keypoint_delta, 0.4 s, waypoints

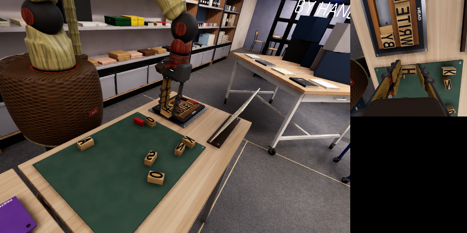R 16 329 593, -6 100 4, 77 7 -63, 41. Base. Camera 411, 6 53 84, 99 -12 0

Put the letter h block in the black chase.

R529507611497498501494501512 B500500500
